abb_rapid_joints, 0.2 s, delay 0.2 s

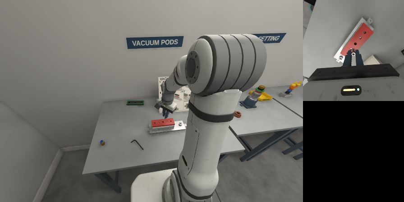R joints 3 11 125 -1 44 -135, 454 -22 146, 0 -1 -100, 74 68 -1, 11. Torso joints 513. Base. Camera 6 138 691, 74 -11 -67, -15 -99 0
MoveAbsJ [3.0,10.7,125.2,-0.6,44.2,-135.0], vmax, fine, tool0;
g_MoveTo 11.5;
Set_torso [512.7];
Set_base [0.0,0.0,0.0];

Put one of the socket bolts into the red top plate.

MoveAbsJ [-6.4,12.7,125.8,0.4,41.8,-138.0], vmax, fine, tool0;
g_MoveTo 0.0;
